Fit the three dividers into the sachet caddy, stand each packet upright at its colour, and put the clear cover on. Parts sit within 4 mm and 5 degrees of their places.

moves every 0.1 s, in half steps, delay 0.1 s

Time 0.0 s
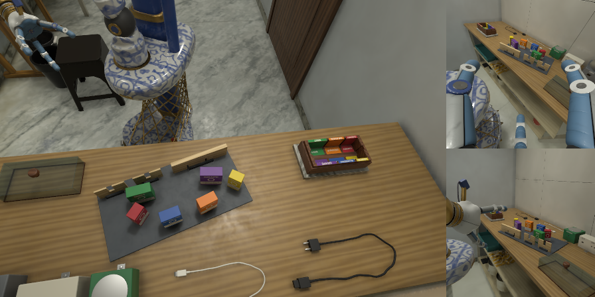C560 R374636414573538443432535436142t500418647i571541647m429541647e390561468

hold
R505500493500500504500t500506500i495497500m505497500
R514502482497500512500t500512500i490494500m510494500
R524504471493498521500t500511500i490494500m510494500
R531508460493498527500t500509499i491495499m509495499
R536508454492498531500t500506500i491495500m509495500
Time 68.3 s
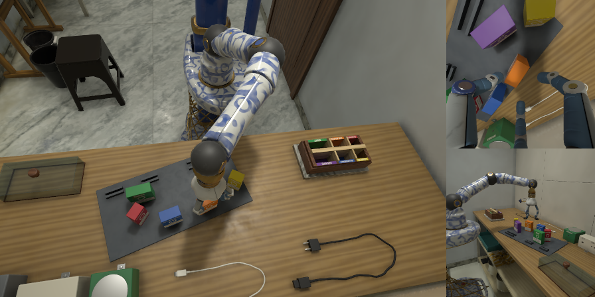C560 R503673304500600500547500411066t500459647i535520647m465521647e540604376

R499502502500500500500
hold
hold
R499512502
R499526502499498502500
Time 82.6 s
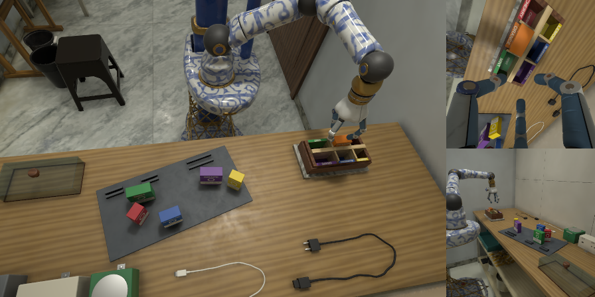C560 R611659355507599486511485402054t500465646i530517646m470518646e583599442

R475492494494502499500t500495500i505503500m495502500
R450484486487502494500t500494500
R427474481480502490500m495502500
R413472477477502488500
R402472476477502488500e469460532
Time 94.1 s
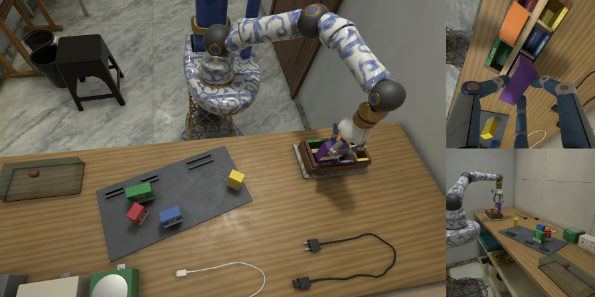C560 R609664344501600501514501401038t500470647i522514645m479514646e581604420

R502508501
R502508501
R501508503
R501508503
R501508503
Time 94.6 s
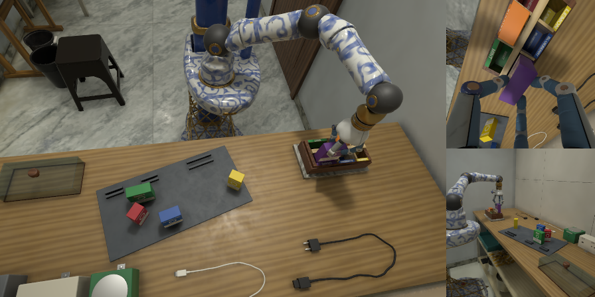C560 R610667344501600501514501401038t500470647i522514645m479514646e582605421

R500508500
R498508499
R498508499
R498510499
R498510499
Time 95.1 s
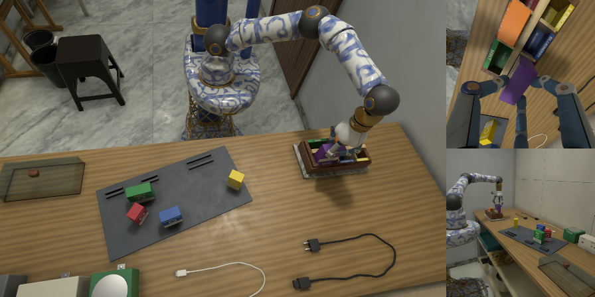C560 R610669345501600501514501401038t500470647i522514645m479514646e583606421

R500510500
R500512500
R500512500
R498510499
R500510500
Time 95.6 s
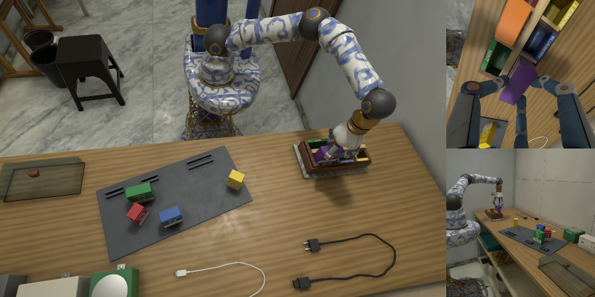C560 R610672344501600501514501401038t500470647i522514645m479514646e583607421

R500510500
R500510500
R500510500
R500512500m503496498
R500512500
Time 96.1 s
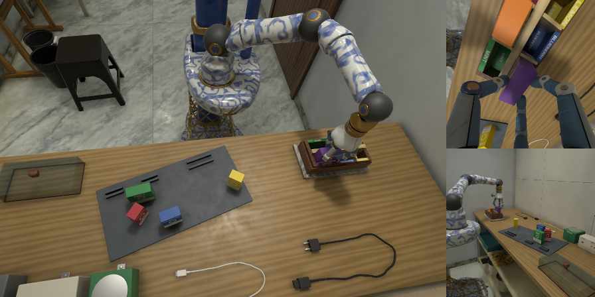C560 R610675344501600501514501401038t500470647i522514645m479514646e584608421

R500510500
R500510500
R498512499
R498512499
R500510500
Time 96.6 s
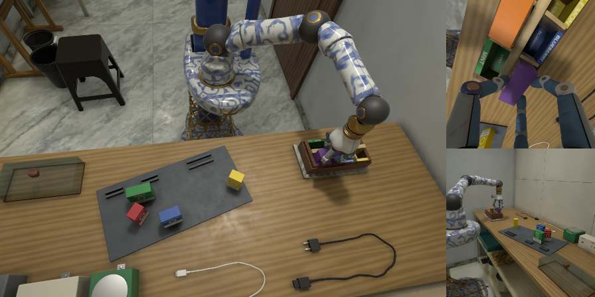C560 R610678344501600501514501401038t500470647i522514645m480514645e584609421

R500508500
hold
hold
R500500500
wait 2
Rt500504499i498498499m501498499
Rt500501500i500499500m500499500
Rt500499500i501500500m499500500
Rt500498500i502501500m499501500
Rt500498500i502501500m498501500
Rt500498500i503501500m497501500
